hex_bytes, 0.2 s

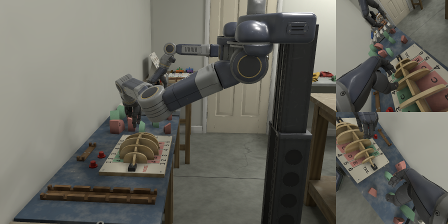R -39 351 1582, 25 97 6, -93 26 -25, 27, tips 15 26 125, 23 68 126, 7 68 126, -10 40 66, -21 39 60. L -149 428 1318, -3 100 5, -9 5 -99, 27, tips 15 -26 125, 24 -68 125, 6 -68 126, -10 -40 66, -21 -39 59. Base. Camera 553, 0 27 96, 100 1 0

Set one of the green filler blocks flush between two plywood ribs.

800800800800800800B87800800800800800800800800800800800800800800800802804800800800800B7D8008008008008008008008008008008008008008008008047FC800
